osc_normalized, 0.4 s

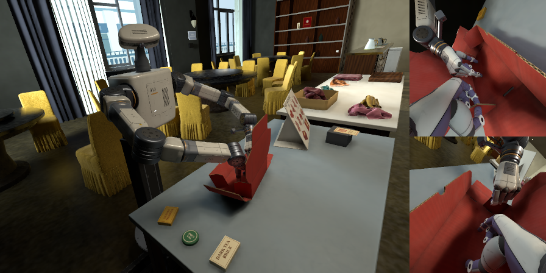R 560 -26 17, 1 1 -100, 10 99 1, 44, tips 14 7 124, 15 88 126, 6 44 73, -10 40 65, -21 39 59. L 577 123 43, 44 -1 -90, -6 100 -4, 0, tips 17 -36 106, 20 -51 106, 7 -45 63, -10 -43 56, -22 -42 51. Base. Camera 830 -784 597, -47 79 -40, 87 48 -8

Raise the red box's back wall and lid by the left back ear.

[-0.035, 0.000, 0.464, 0.000, 0.000, 0.000, -0.03, 0.003, -0.008, -0.006, 0.000, 0.000, 0.000, 0.000, 0.000, 0.008, 0.000, 0.000, 0.008, 0.000, 0.000, 0.000, 0.000, 0.000, 0.000, 0.000, 0.000, 0.000, 1.00, 0.000, 0.000, 0.000, 0.000, 0.000, 0.000, 0.000, 0.000, 0.000, 0.000, 0.000, 0.000, 0.000, 0.000, 0.000, 0.000, 0.000, 0.000]
